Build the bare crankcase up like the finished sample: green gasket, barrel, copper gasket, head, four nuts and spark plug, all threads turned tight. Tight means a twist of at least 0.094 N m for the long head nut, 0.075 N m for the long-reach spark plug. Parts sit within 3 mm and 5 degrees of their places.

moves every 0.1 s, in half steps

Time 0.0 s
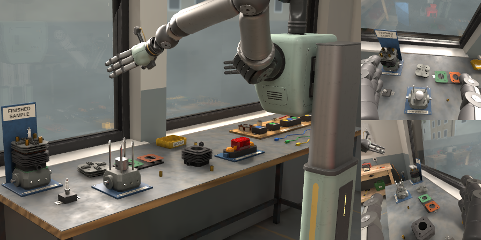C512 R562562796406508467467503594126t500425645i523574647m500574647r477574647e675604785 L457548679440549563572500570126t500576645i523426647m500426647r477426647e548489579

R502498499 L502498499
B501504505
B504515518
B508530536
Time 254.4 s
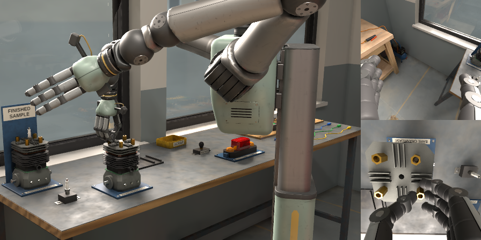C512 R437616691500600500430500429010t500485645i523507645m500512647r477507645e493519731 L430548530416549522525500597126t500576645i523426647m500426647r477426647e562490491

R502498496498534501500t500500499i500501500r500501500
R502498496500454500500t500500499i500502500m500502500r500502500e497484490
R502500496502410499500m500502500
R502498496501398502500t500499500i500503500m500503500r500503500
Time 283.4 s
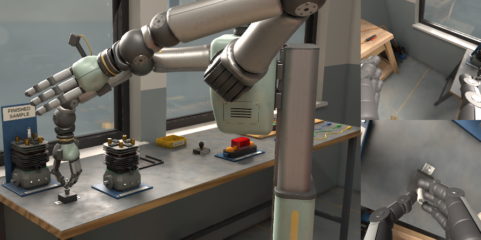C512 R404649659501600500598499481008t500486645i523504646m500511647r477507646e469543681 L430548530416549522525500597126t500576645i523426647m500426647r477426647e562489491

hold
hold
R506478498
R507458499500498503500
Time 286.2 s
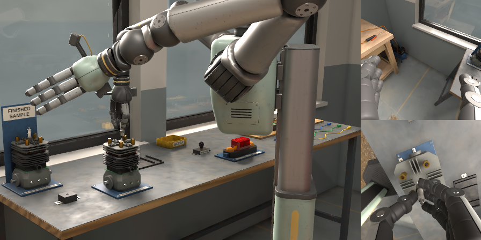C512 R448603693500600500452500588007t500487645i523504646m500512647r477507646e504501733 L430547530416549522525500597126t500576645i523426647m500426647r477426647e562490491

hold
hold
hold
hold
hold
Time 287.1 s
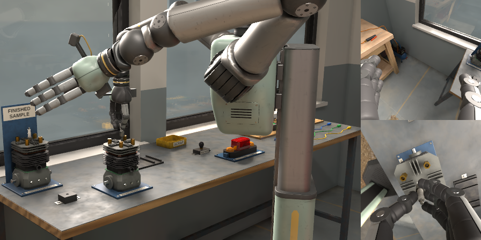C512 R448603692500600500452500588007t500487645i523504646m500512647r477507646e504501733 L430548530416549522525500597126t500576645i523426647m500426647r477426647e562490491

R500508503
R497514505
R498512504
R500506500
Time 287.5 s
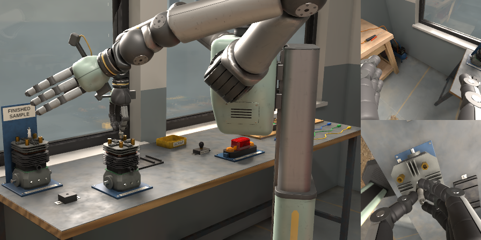C512 R447606694500600500452500588007t500487645i523504646m500512647r477507646e503502733 L430547530416549522525500597126t500576645i523426647m500426647r477426647e562490491

R502504496
R502504496500502500500
R503504498500516500500
R503504498500530500500
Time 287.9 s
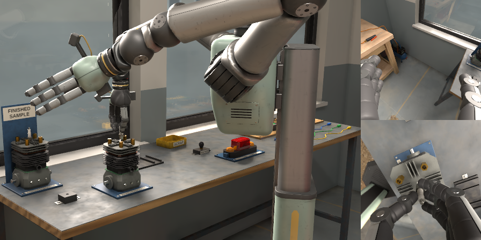C512 R447607694500600500457500590007t500487645i523504646m500512647r477507646e503503733 L430547530416549522525500597126t500576645i523426647m500426647r477426647e562490491

R505506496500536500500
R505506496500536500500e496508501
R505506496500536500500
R503506495501538502500
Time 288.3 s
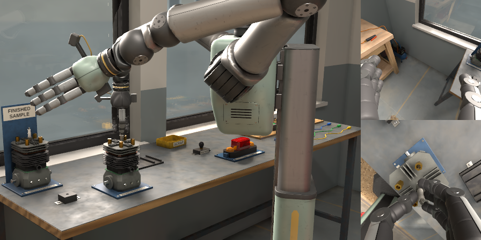C512 R447608693500600500482500598007t500487645i523504646m500512647r477507646e502504733 L430548530416549522525500597126t500576645i523426647m500426647r477426647e562490491

R502506493501538502500
R503506495500536500500
R503508495500536500500
R502508493498534501500
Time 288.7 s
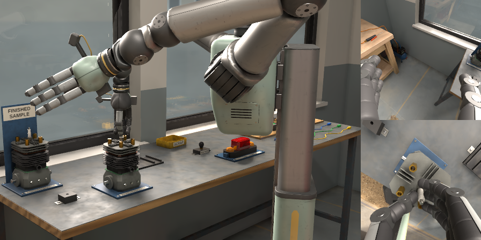C512 R448610693500600500510500599007t500487645i523504646m500512647r477507646e502507734 L430547530416549522525500597126t500576645i523426647m500426647r477426647e562490491

R503504495500522500500
R503500498500508500500
hold
hold
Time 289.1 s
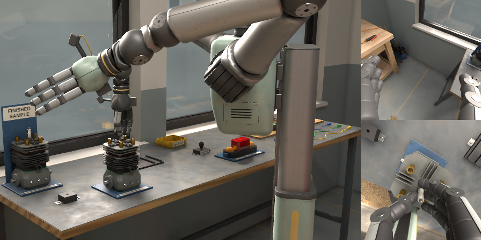C512 R448610693500600500520500598007t500487645i523504646m500512647r477507646e502508735 L430548530416549522525500597126t500576645i523426647m500426647r477426647e562490491

R503500498500542500500t500504499i500499500m500495498r500499500
R503500498500586500500t500508497i500497499m500493497r500497499e494514502
R503498498500602500500t500512495i500495498m500490496r500495498
R503498498500602500500
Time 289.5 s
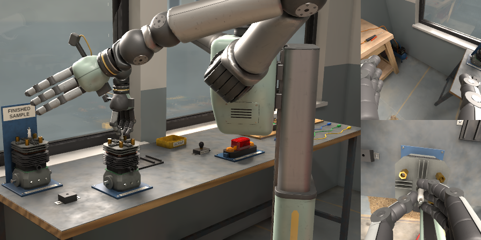C512 R448610692500600500564500577006t500487645i523502645m500511647r477505645e501509735 L430547530416549522525500597126t500576645i523426647m500426647r477426647e562490491

R503498498500604500500t500512495i500496499r500496499
R503498498500604500500m500490496e497516505
R503498498498604501500
R503498498500604500500m500489496
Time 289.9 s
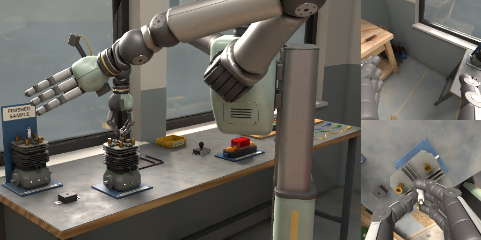C512 R448610692500600500600500510005t500488645i523498644m500511647r477501644e501513737 L430548530416549522525500597126t500576645i523426647m500426647r477426647e562490491

R505498496500602500500e496514501
R505498496500602500500e496496495
R505498496500604500500e496494495
R503498495500602500500
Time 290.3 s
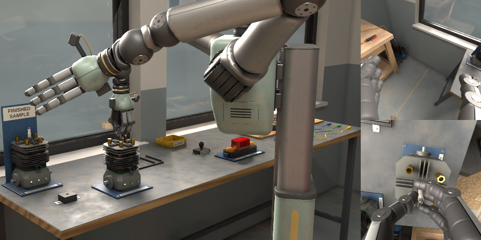C512 R447610693500600500578500438005t500488645i523498644m500511647r477501644e501513737 L430547530416549522525500597126t500576645i523426647m500426647r477426647e562490491

R503500495500604500500
R503498495498602501500e496500495
R503498495498602501500e498492494
R502498493500604500500
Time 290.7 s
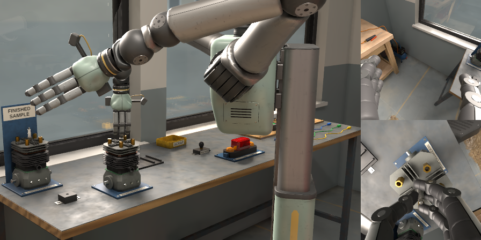C512 R448610693500600500512500401005t500488645i523498644m500511647r477501644e501513737 L430547530416549522525500597126t500576645i523426647m500426647r477426647e562490491

R502500493500602500500e494510499
R501498494498604501500e496498495
R501498494498602501500
R501498494500602500500e494510499
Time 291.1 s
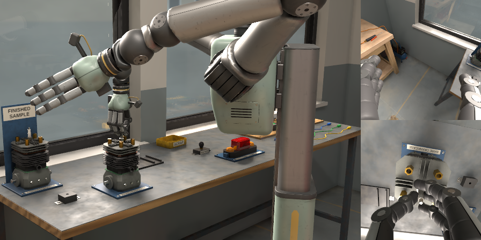C512 R448610693500600500440500420005t500488645i523498644m500511647r477501644e501513737 L430547530416549522525500597126t500576645i523426647m500426647r477426647e562490491

R501498494500602500500e496506498
R501500494498604501500t500509496m500491497e496498495
R499498496498602501500t500503499m500497499
R499498496500588500500t500499500m500501500e494508499
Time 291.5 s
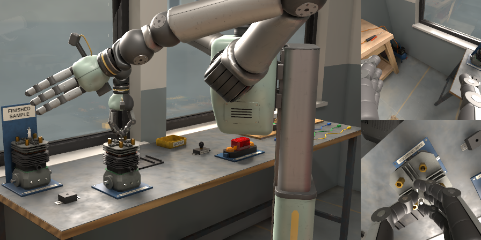C512 R448610693500600500401500485006t500488645i523498644m500511648r477501644e501514737 L430547530416549522525500597126t500576645i523426647m500426647r477426647e562490491

R499500496501514502500i500501500r500501500
R501500494501434502500t500499500i500502500m500501500r500502500
R501500494500396500500m500502500e498486491
R502500496500388500500t500498499i500504500m500504500r500504500
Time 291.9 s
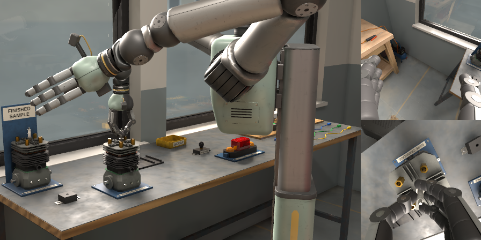C512 R447611692500600500409500458010t500485645i523499644m500513648r477502644e501512736 L430548530416549522525500597126t500576645i523426647m500426647r477426647e562490491

R502498496500390500500t500494499i500510501m500506499r500510501
R503500498502390499500t500494499i500514502m500503499r500511502
R503500498502388499500i500513502r500510502e495488491
R503500498500388500500t500499500
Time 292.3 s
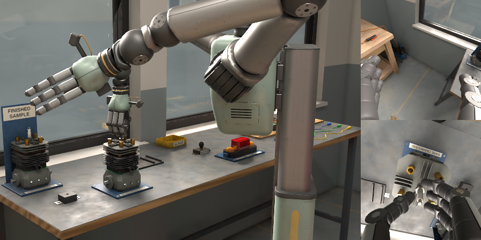C512 R447611692500600500469500405019t500480645i523511646m500517647r477512645e501509735 L430547530416549522525500597126t500576645i523426647m500426647r477426647e562490491

R503498498500388500500t500501500i500505501r500504501
R503498498501390502500t500502501
R503500498501390502500t500502500
R503500498502390499500e496502498
